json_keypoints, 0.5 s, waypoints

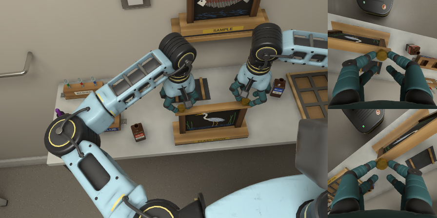R 447 -45 185, 1 0 -100, 58 81 1, 22, tips 19 -20 131, 19 19 131, -19 18 131, -19 -18 131. L 452 157 185, 0 0 -100, -17 99 0, 22, tips 19 18 132, 19 -20 131, -19 -17 131, -19 17 132. Base. Camera 11 199 894, 51 1 -86, -10 -99 -7
{"right": {"points": [446.2, -45.9, 304.8, 434.7, -62.7, 184.7, 459.4, -28.1, 185.0], "thumb": [18.5, -19.8, 130.8], "index": [18.6, 18.9, 131.3], "middle": [-18.6, 17.6, 131.0], "ring": [-18.6, -17.8, 131.0]}, "left": {"points": [451.9, 157.2, 305.2, 448.5, 177.7, 185.2, 455.5, 136.8, 185.2], "thumb": [18.7, 17.6, 131.7], "index": [18.6, -20.1, 131.5], "middle": [-18.6, -17.0, 131.4], "ring": [-18.6, 16.8, 131.5]}, "base": [0.0, 0.0, 0.000]}

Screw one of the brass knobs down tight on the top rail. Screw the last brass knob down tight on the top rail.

{"right": {"points": [446.0, -46.2, 305.2, 434.3, -63.3, 185.1, 459.3, -28.2, 185.4], "thumb": [18.5, -21.2, 130.7], "index": [18.6, 18.1, 131.1], "middle": [-18.6, 8.4, 131.0], "ring": [-18.6, -8.6, 131.0]}, "left": {"points": [452.0, 157.4, 305.2, 448.7, 177.7, 185.2, 455.6, 137.3, 185.2], "thumb": [18.1, 17.7, 131.4], "index": [18.6, -19.4, 131.1], "middle": [-18.6, -5.9, 131.4], "ring": [-18.6, 5.8, 131.5]}, "base": [-0.1, -0.1, 0.000]}
